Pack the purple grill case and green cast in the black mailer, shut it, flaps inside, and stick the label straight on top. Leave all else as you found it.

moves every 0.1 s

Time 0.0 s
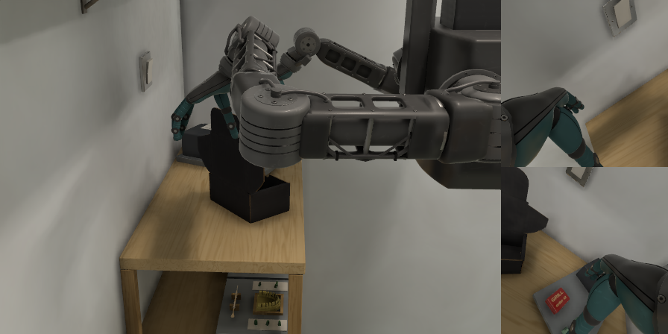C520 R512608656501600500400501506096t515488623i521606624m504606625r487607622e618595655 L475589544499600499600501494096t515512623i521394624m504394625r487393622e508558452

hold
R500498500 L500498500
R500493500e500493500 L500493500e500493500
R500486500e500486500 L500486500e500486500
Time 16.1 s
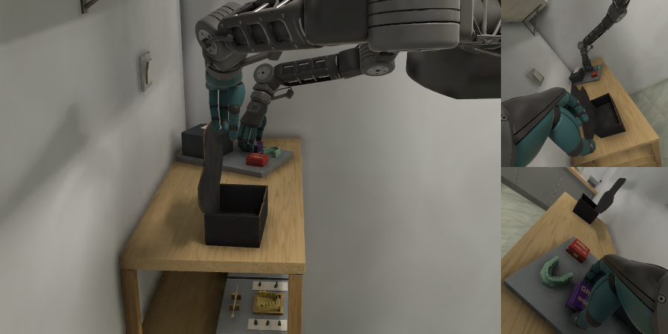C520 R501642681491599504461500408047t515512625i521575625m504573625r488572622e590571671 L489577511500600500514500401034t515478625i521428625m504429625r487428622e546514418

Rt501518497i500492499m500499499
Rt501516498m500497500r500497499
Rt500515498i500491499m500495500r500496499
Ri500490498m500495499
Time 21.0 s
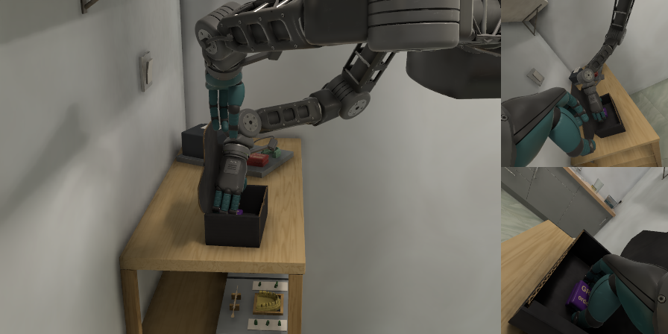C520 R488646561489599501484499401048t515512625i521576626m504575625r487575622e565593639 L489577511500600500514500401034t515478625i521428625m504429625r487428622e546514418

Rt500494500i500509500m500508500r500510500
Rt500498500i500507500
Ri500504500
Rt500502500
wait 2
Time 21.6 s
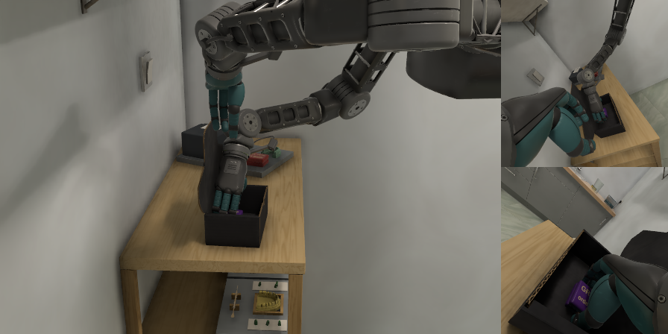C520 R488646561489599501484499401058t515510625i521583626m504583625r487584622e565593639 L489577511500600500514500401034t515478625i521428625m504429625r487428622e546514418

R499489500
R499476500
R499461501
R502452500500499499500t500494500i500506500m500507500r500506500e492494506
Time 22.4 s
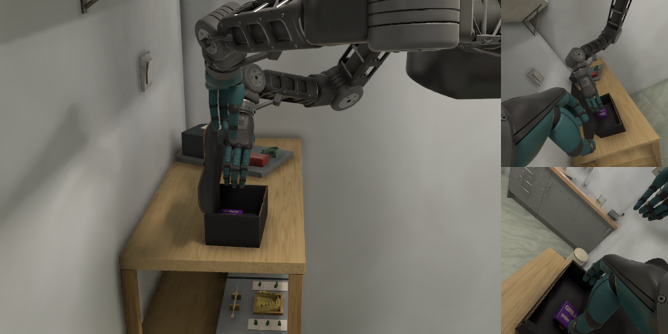C520 R497618562492600500497500400075t514502625i521592626m504592625r487592622e561588645 L489577511500600501514501401034t515478625i521428625m504429625r487428622e546514418

R545489520501476494500
R535492536501477494500
R520496549501481495500
R510499555501485496500
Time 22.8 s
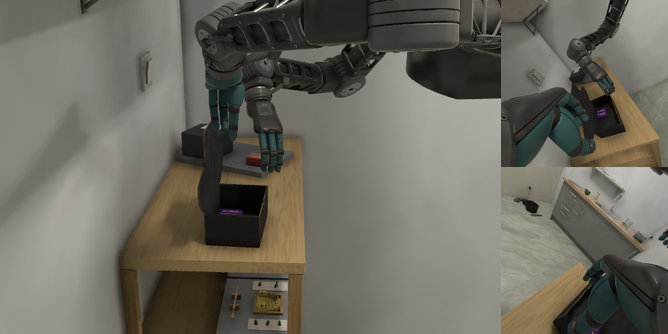C520 R512614575498600500528501404076t515501625i521592626m504593625r487592622e565581657 L489577511500600501514501401034t515478625i521428625m504429625r487428622e546514418

R503500558501487496500
R501500559501488497500e512479523
R500501559501489497500
R501503558501489497500
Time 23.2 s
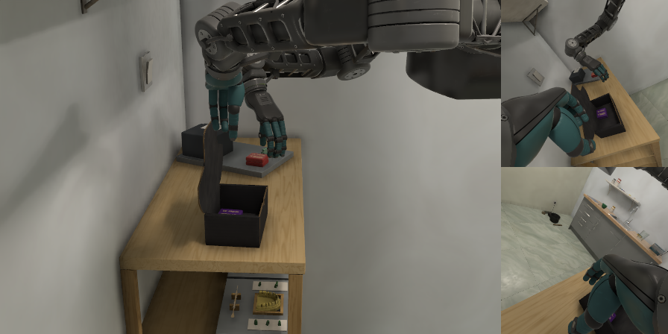C520 R513614599502600501545500411076t515501625i521592626m504593625r487592622e571571667 L489577511500600501514501401034t515478625i521428625m504429625r487428622e546514418

R500505558502489498500
R500507557502490498500
R500509557502490498500
R500511557502490498500
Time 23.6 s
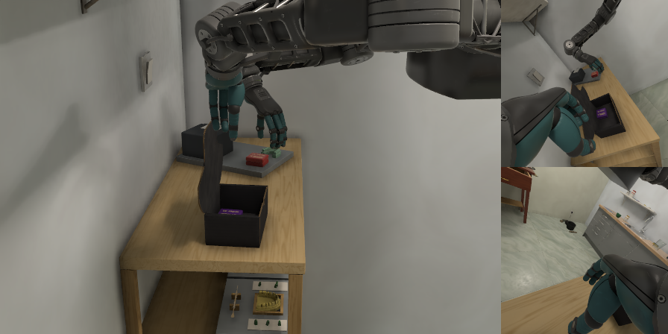C520 R513617623505600503558500419076t515501625i521592626m504593625r487592622e574563673 L489577511500600501514501401034t515478625i521428625m504429625r487428622e546514418

R501514556502491498500
R501516555502491498500
R501516555502491498500
R500516555502491499500
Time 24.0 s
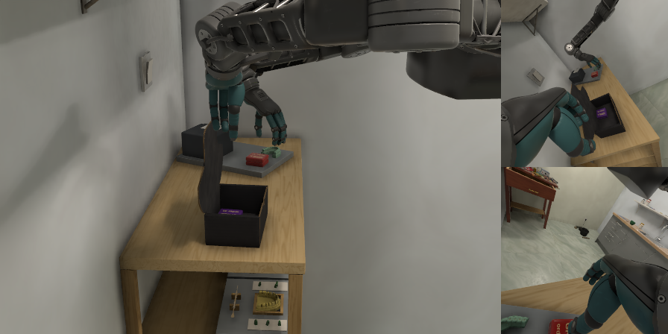C520 R513622644507600505568499426076t515501625i521592626m504593625r487592622e574559676 L489577511500600501514501401034t515478625i521428625m504429625r487428622e546514418

R500516554502491499500
R501515550502492499500e492492502
R501512540502493499500e492492501
R500508530502495500500
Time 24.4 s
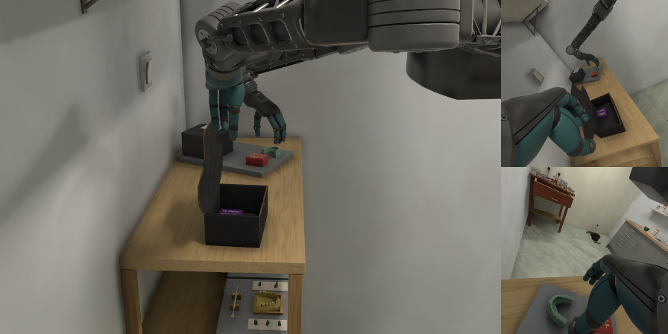C520 R513629668508599508577499436076t515501625i521592626m504593625r487592622e571556676 L489577511500600501514501401034t515478625i521428625m504429625r487428622e546514418

R500505515
R500503505501499500500
hold
hold
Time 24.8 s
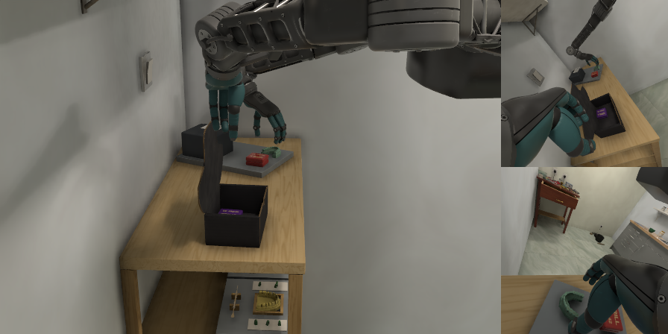C520 R513630672508599509578500438076t515501625i521592626m504593625r487592622e571557676 L489577511500600500514500401034t515478625i521428625m504429625r487428622e546514418

R504506497501500500500
R507514496501501500500
R506521497
R502525499
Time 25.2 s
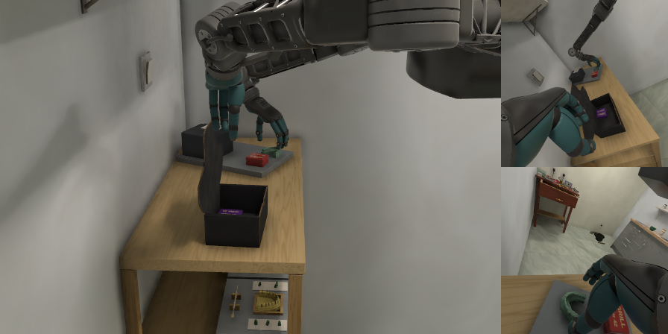C520 R515636671508599510578500437076t515501625i521592626m504593625r487592622e572558675 L489577511500600500514500401034t515478625i521428625m504429625r487428622e546514418

R500524499
R500520499
R500511500
hold
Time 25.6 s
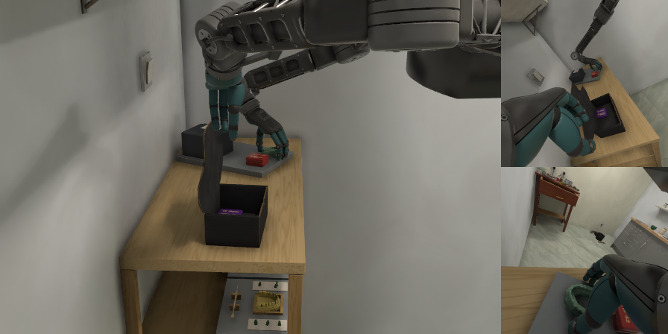C520 R515643671508599509578499437076t515501625i521592626m504593625r487593622e570562673 L489577511500600500514500401034t515478625i521428625m504429625r487428622e546514418

Rt500504500i500496500m500495501r500495500
R501503500
hold
Rt500504500i500496500m500499500r500495500
Rr500495500
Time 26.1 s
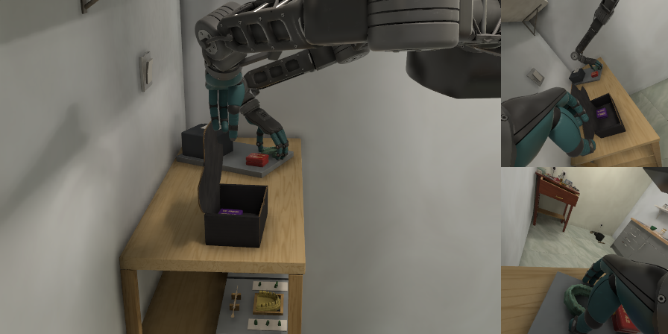C520 R515643671508599509578499437071t515504625i521587626m504593625r487588621e570562673 L489577511500600500514500401034t515478625i521428625m504429625r487428622e546514418

Rt500504500i500496500r500495500
Rt500504500i500496500r500495500
Rt500504500i500496500m500499501r500495500
Rt500504500i500496500r500495500
Rt500505500i500495500r500495500
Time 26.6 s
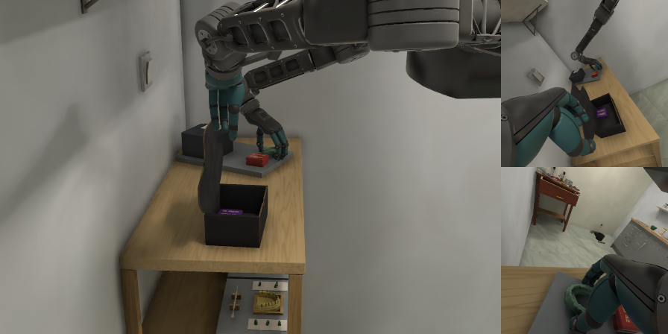C520 R515643671508599509578499437065t515507624i520581626m504594625r488583621e570562673 L489577511500600500514500401034t515478625i521428625m504429625r487428622e546514418

Ri501495500m500499500r500495500
Rt500505500i501495500r500495500
Ri500494500r500495500
Ri500494500r500495500
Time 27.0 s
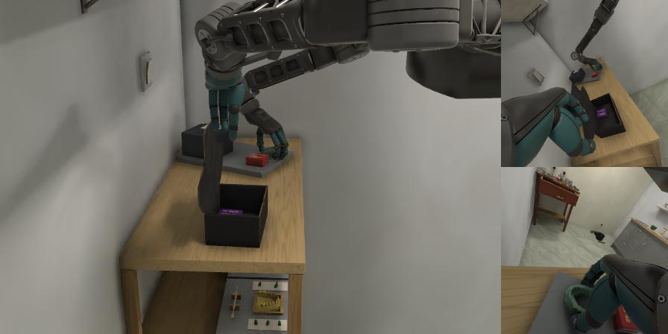C520 R515643671508599509578500437060t515509624i521575626m504594625r488577621e570562673 L489577511500600500514500401034t515478625i521428625m504429625r487428622e546514418

Rt500502500i500499500r500500501
Rt501506500i500497499m500498501r500502500
Rt501511500i500494499m500496501
Rt501512499i499493498m500495500
Rt501512499i499493499m500494500r500500501
Rr500499500
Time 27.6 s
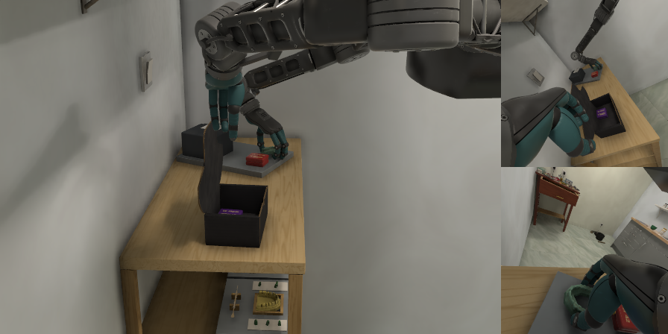C520 R515643671508599509578500437058t515511624i521575625m504594625r488579621e570562673 L489577511500600500514500401034t515478625i521428625m504429625r487428622e546514418

Ri500492499
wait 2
R500491500501501500500
R500477500502503500500
R499457501501509501500t501511499i500489498m500496500r500498500
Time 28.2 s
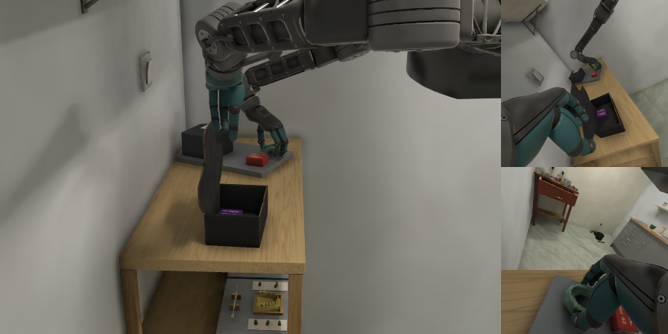C520 R515639670508599510576500436055t514512624i521576626m504589625r488578621e571560674 L489577511500600500514500401034t515478625i521428625m504429625r487428622e546514418

R500447498500515501500
R500448484500519500500
R499457467499522500500
R498475451499521500500e509475509
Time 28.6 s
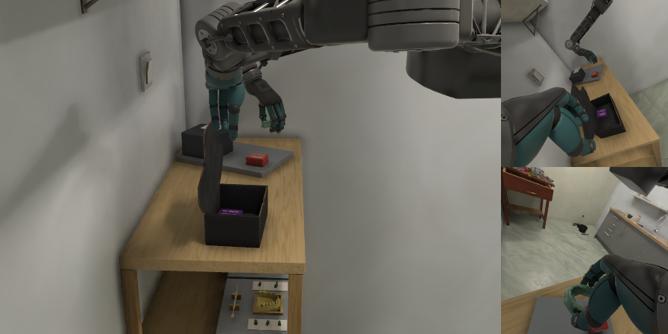C520 R515619664509599509558502418054t514512624i522575625m504587625r488576621e577546681 L489577511500600501514501401034t515478625i521428625m504429625r487428622e546514418

R498490442499518500500
R498499437499516500500
R498500437499516500500
R498501437499516500500
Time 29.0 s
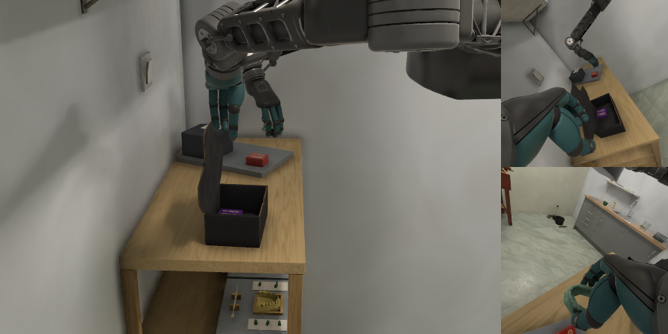C520 R515616642511599507539502408054t514512624i522575625m504587625r488576621e578545681 L489577511500600500514500401034t515478625i521428625m504429625r487428622e546514418

R498501437499516500500
R498501436498516501500
R498500437498516501500
R498500437499516500500t502512499m500499500
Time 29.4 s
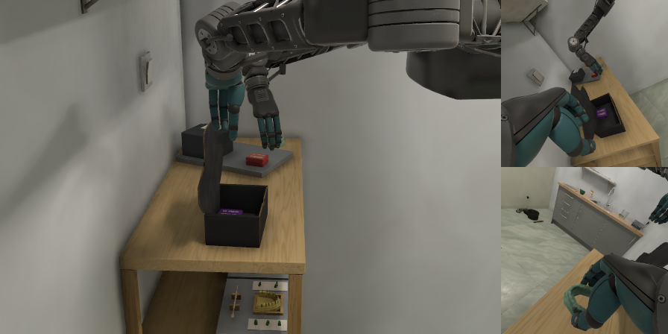C520 R514616613512599503514502401054t514512624i522575625m504587625r488576621e577554678 L489577511500600500514500401034t515478625i521428625m504429625r487428622e546514418

R497500437499516500500
R497500437499516501500
R498500438499516501500
R497500438499516501500
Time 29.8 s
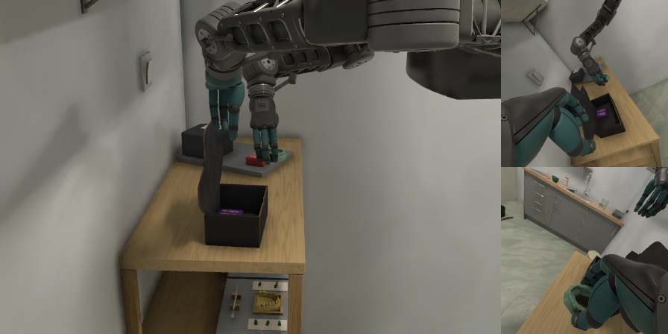C520 R513617587512599500490501400054t514512624i522575625m504586625r488576621e572567670 L489577511500600500514500401034t515478625i521428625m504429625r487428622e546514418

R495502438500517501500
R489506440500520500500
R481511444499523500500
R471518454499526501500
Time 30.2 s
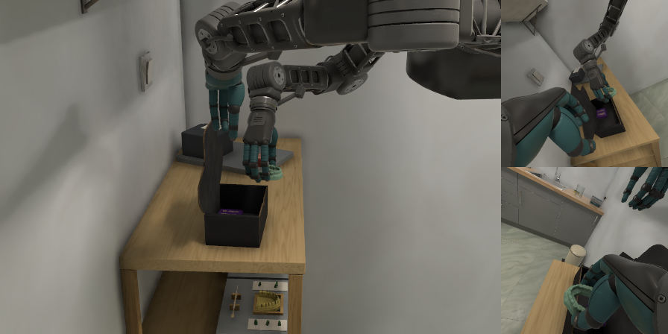C520 R508619561512599497462502407054t514512624i522575625m504586625r488576621e565582655 L489577511500600500514500401034t515478625i521428625m504429625r487428622e546514418

R465522464500526501500t503512499i499489498
R467520475500522501500
R474516484500517501500
R486510493500510501500
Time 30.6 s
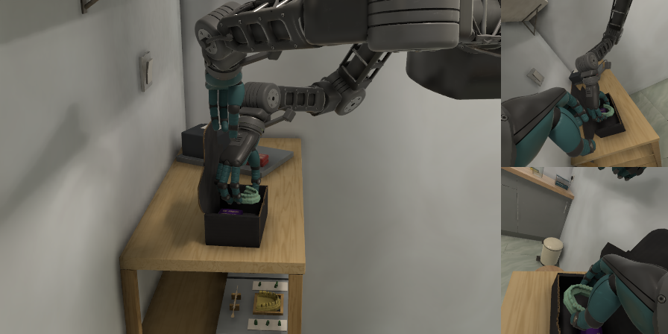C520 R496626550510599493437501422054t515512624i522575625m504586625r488576621e562591640 L489577511500600500514500401034t515478625i521428625m504429625r487428622e546514418

hold
hold
R500500501
R500502500
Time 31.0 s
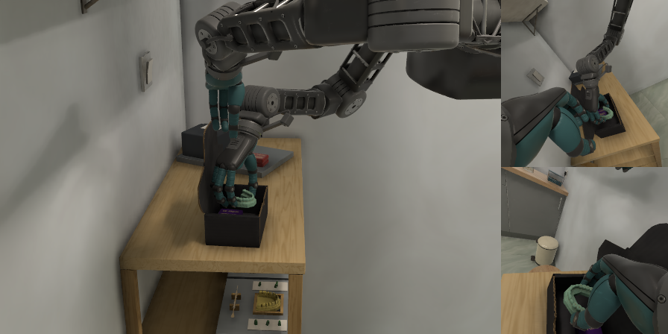C520 R494628549509599493432501426054t515512624i522575625m504586625r488576621e562592639 L489577511500600500514500401034t515478625i521428625m504429625r487428622e546514418

R501510501
R501519502
R502527502499500500500
R501531501
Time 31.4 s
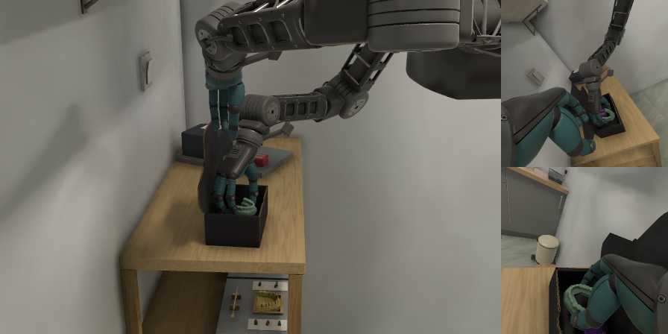C520 R494633549509599493433501426054t515512624i522575625m504586625r488576621e564593639 L489577511500600500514500401034t515478625i521428625m504429625r487428622e546514418

R501528501
R501523501
R500518501
R500515500t501509499i499492499
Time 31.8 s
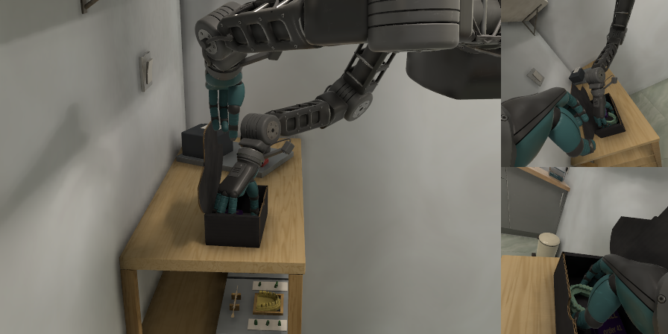C520 R495645550509599492433500426054t515512624i522575625m504586625r488576621e566594638 L489577511500600500514500401034t515478625i521428625m504429625r487428622e546514418

R500509500t500503500i500497500
Rt500499500i500501500m500501500r500501500
Rt500497500i500503500m500504501r500504500
Rt500496500i500504500m500506501r500505500
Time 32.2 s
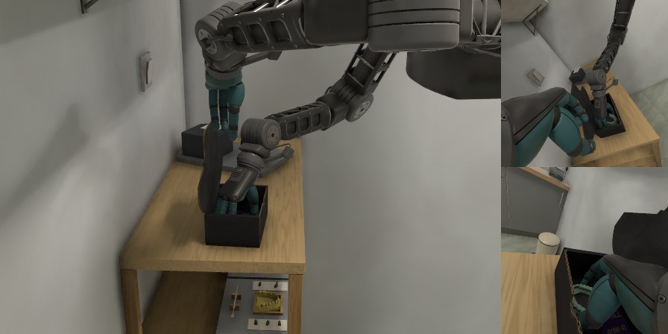C520 R495647549508599491433499426056t515511624i522577626m504586625r488577621e567594638 L489577511500600500514500401034t515478625i521428625m504429625r487428622e546514418

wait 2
Rm500506501
Rm499507501
Rm499507500
Rm499507500
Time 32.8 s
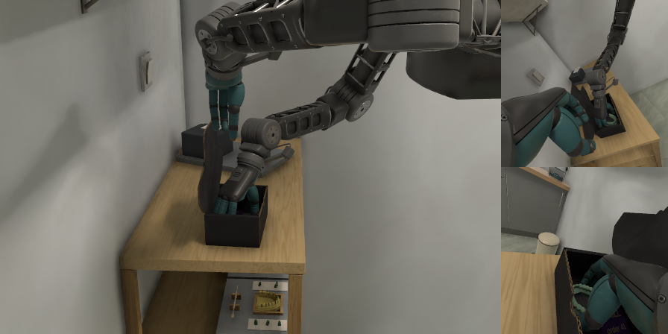C520 R495647549508599491433499426062t515507624i522580626m504589625r488581621e567594638 L489577511500600500514500401034t515478625i521428625m504429625r487428622e546514418

Rm500506500
hold
R500499500
R500489500m500503501
R500475500m500501501
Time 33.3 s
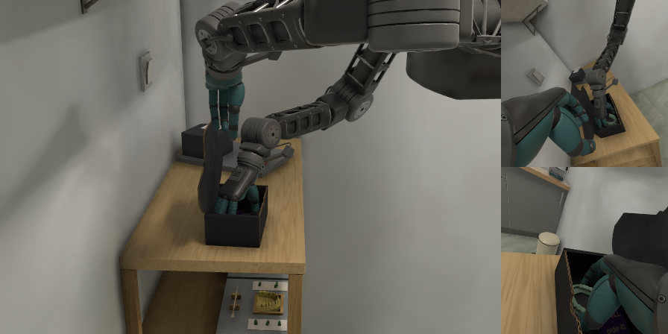C520 R495647549509599492433500426065t515507624i522580626m504595625r488581621e567594638 L489577511500600500514500401034t515478625i521428625m504429625r487428622e546514418

R500458500i500505500m500494500r500505500
R501446501500498499500t500507500i499493500r500494500
R503445509501490500500t500513500i499488500m500488500r500488500
R505450519502482502500t500512500m500488500
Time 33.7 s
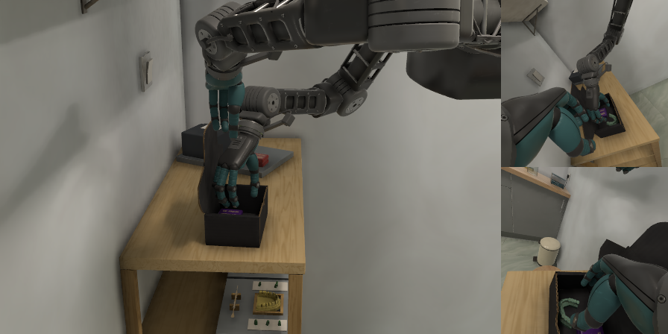C520 R495625551509599493437500422053t515513624i521575626m504588625r488577621e562590642 L489577511500600500514500401034t515478625i521428625m504429625r487428622e546514418

R507460526502476504500t500511500i500493499m500488500r500495500
R507468528502472504500t500502500m500488500r500497500
R507472528502471504500t500502500m500490500e493478522
R507473527502472504500t500503500m500495500
